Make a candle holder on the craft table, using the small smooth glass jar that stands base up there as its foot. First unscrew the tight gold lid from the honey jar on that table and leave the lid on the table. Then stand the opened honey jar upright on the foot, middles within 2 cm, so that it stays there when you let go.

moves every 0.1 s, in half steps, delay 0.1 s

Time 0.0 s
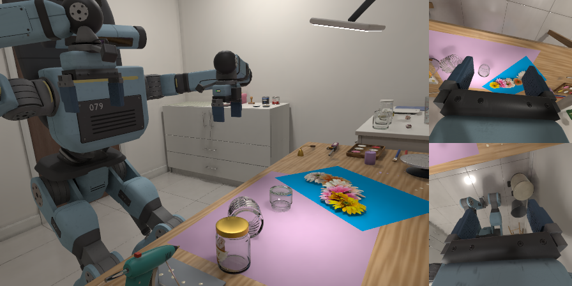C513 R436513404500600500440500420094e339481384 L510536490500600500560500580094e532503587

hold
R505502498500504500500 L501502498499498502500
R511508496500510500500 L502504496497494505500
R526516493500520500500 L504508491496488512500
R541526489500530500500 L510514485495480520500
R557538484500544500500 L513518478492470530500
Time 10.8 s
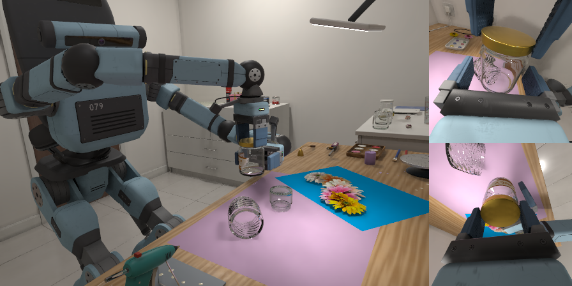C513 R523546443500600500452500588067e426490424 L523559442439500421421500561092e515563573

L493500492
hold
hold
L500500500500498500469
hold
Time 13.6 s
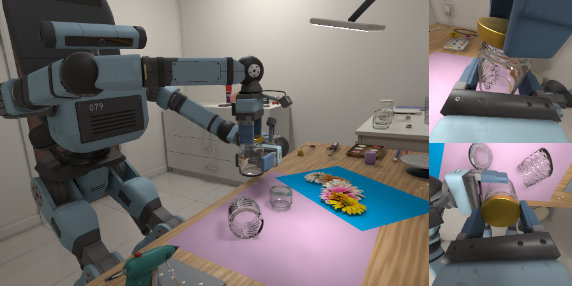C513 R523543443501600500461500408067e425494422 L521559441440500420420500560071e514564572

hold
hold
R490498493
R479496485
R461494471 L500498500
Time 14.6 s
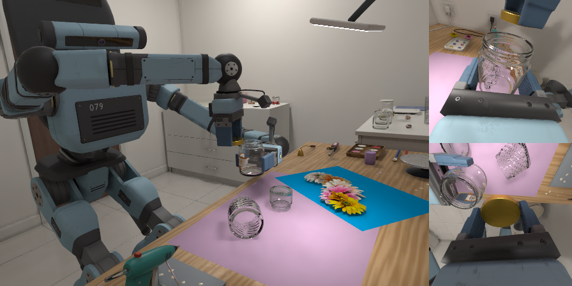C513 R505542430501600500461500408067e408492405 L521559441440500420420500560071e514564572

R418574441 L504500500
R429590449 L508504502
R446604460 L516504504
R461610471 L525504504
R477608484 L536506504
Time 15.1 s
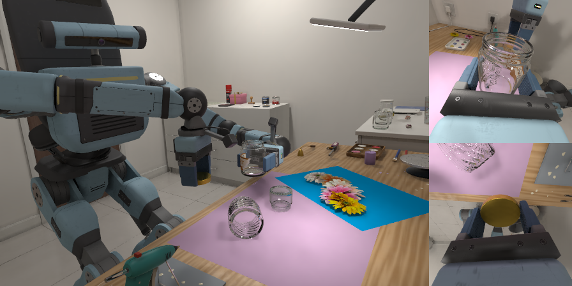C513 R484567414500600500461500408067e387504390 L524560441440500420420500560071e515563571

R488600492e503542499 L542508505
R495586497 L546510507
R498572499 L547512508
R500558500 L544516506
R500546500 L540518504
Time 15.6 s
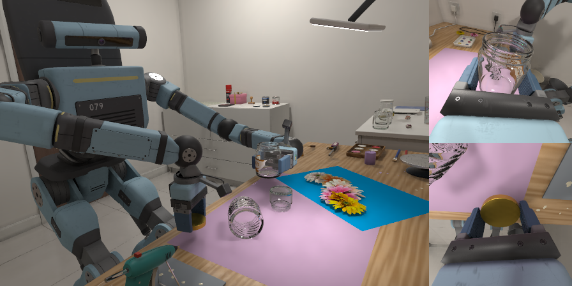C513 R481589412500600500461500408067e388513391 L535562443440500420420500560071e515561568

R500528500 L533516505e493500479
R500516500 L523516503e490504479
R500510500 L511514501
R500506500 L503510499
R499502502 L500504500
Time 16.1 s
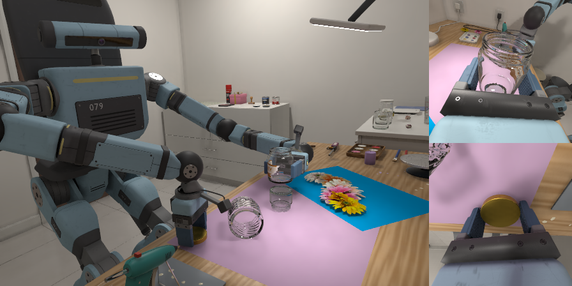C513 R481597412500600500461500408067e389517391 L543567444440500420420500560071e513560563

R499502502
hold
hold
R500502500500500500515
hold
hold
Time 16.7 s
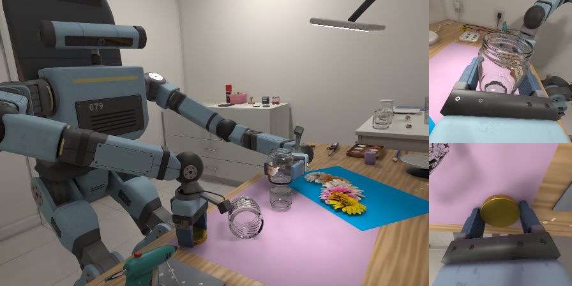C513 R481597412500600500461500408071e389517391 L543568444440500420420500560071e513560563

hold
R500498500 L498500499
R500478500 L498504499
R498452499 L500508500
R494416499 L500514500
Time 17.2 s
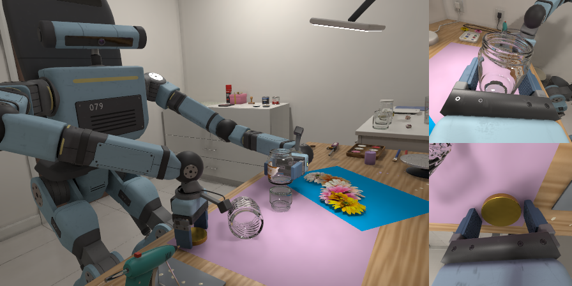C513 R481596413500600500461500408082e389516391 L542568444440500420420500560071e513561563

R488390496500500500512 L500518500
R472384493e461434485 L500518500
R459396493 L499516502e497506496
R462422492 L499514502
R470452492 L500508500
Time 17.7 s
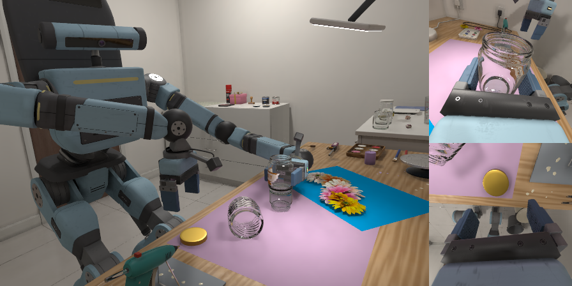C513 R474567411501600500461500408094e378499387 L542573444440500420420500560071e512562561

R484482496 L500510500
hold
R500500500 L500504500
hold
hold
hold
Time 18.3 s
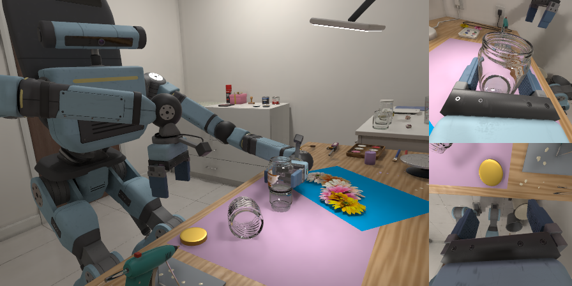C513 R471563410500600500461500408094e376498386 L542574444440500420420500560071e511562561

R500500500 L500504500502500501517
hold
hold
hold
L502500501500500500506
L511498514
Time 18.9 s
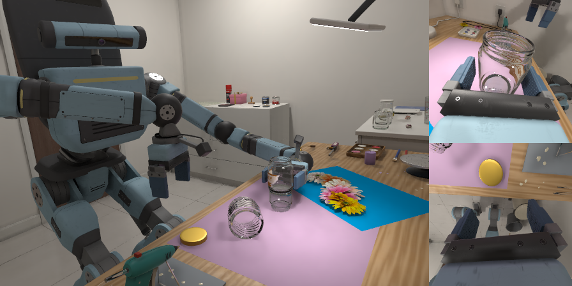C513 R471563410500600500461500408094e376498386 L542575444440500420420500560094e511562561

L523494529
L541484552
L551472568
L556460572e530482553
L550454565e529476546
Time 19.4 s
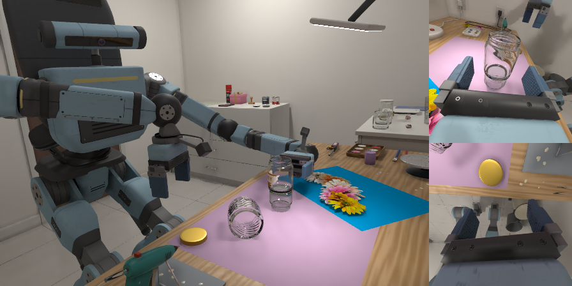C513 R471563410500600500461500408094e376498386 L552570457440500420420500560094e515561568

L535458546e522480533
L520472528
L510486512
L504494504
hold
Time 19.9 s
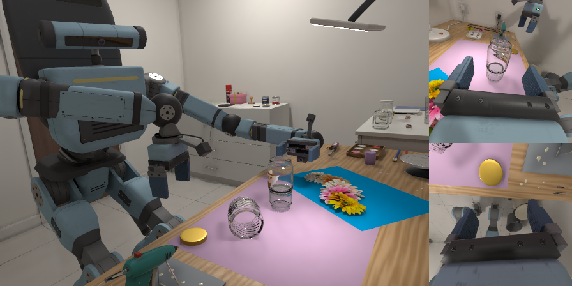C513 R471563410500600500461500408094e376498386 L559562466440500420420500560094e519557577

hold
hold
hold
hold
hold
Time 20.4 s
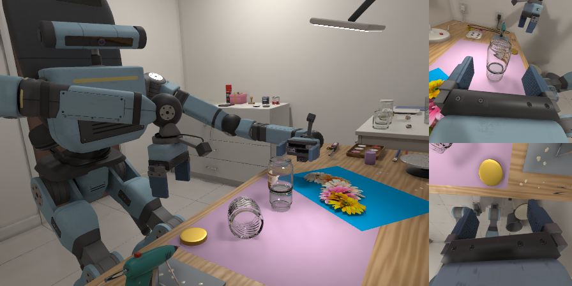C513 R471563410500600500461500408094e376498386 L559562466440500420420500560094e519557577

hold
hold
hold
hold
hold
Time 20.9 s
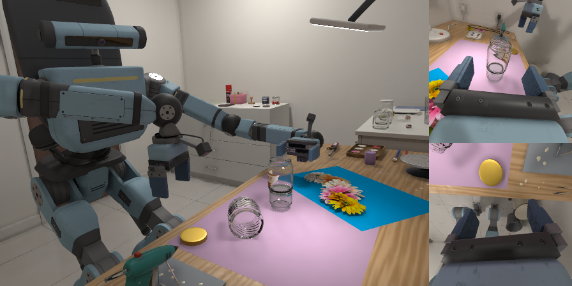C513 R471563410500600500461500408094e376498386 L559562466440500420420500560094e519557577

done
